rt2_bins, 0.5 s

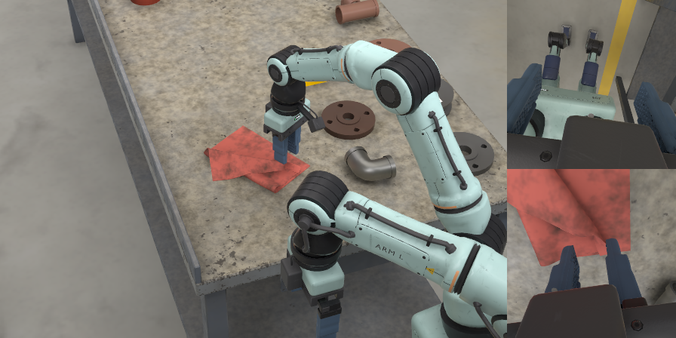R 130 -585 916, 0 0 -100, -86 -52 0, 29. L 293 -51 1111, 0 0 -100, 0 -100 0, 94. Camera 610 645 2115, -23 -69 -69, -95 32 -1

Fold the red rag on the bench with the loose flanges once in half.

0 188 96 148 128 128 197 175 128 128 128 128 128 128 0
